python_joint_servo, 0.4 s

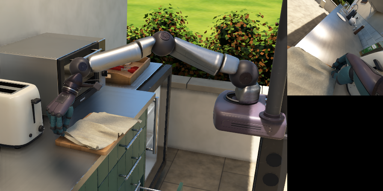R joints -12 72 55 45 -30 48 -42, 640 436 955, 4 -1 -100, 21 98 0, 0, tips 16 43 122, 23 55 124, 6 53 124, -10 43 56, -22 42 51. Torso joints 700. Camera 30 1467 1535, 27 -90 -35, -95 -30 3
arm.servo_j([-0.205, 1.259, 0.952, 0.781, -0.524, 0.840, -0.727])
arm.gripper.move(0.000)
arm.move_thumb(0.016, 0.043, 0.122)
arm.move_index(0.023, 0.055, 0.124)
arm.move_middle(0.006, 0.053, 0.124)
arm.move_ring(-0.010, 0.043, 0.056)
arm.move_little(-0.022, 0.042, 0.051)
torso.move(0.700)

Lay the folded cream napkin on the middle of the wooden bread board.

arm.servo_j([-0.234, 1.275, 0.965, 0.735, -0.521, 0.868, -0.763])
arm.move_thumb(0.016, 0.046, 0.121)
arm.move_index(0.022, 0.053, 0.123)
arm.move_middle(0.006, 0.051, 0.123)
arm.move_ring(-0.011, 0.043, 0.055)
